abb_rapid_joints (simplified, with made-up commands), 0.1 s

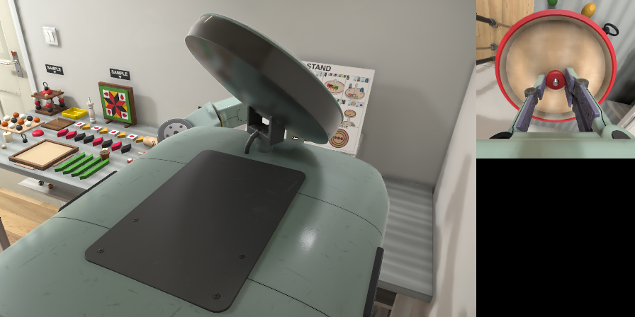R joints -72 112 69 109 62 102 -150, 632 81 227, 0 1 -100, 96 27 0, 34. Torso joints 619. Base. Camera -343 -182 816, 79 36 -49, 42 -91 1
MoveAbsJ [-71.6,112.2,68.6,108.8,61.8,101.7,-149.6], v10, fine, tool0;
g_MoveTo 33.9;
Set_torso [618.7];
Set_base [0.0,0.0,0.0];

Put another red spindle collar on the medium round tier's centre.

g_MoveTo 44.1;
Set_base [-0.1,0.2,0.0];
